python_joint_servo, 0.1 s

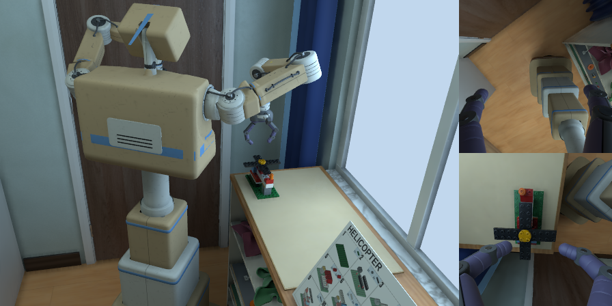R joints 122 48 -121 126 -73 13 42, 318 -318 1102, -1 -1 -100, -53 85 -1, 60, tips 0 -38 138, 0 38 139. L joints 121 19 -105 102 -80 27 -98, 374 167 1182, 0 0 -100, 0 -100 0, 126, tips 0 75 146, 0 -74 147. Torso joints 647. Base. Camera -1194 -644 1857, 85 25 -46, 30 -95 3
right.servo_j([2.125, 0.830, -2.120, 2.195, -1.275, 0.224, 0.741])
right.gripper.move(0.060)
right.move_thumb(0.000, -0.038, 0.138)
right.move_index(0.000, 0.038, 0.139)
left.servo_j([2.110, 0.334, -1.829, 1.785, -1.391, 0.476, -1.713])
left.gripper.move(0.126)
left.move_thumb(0.000, 0.075, 0.146)
left.move_index(0.000, -0.074, 0.147)
torso.move(0.647)
base.move(0.000, 0.000, 0.000)

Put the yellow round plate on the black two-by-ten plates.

finish()
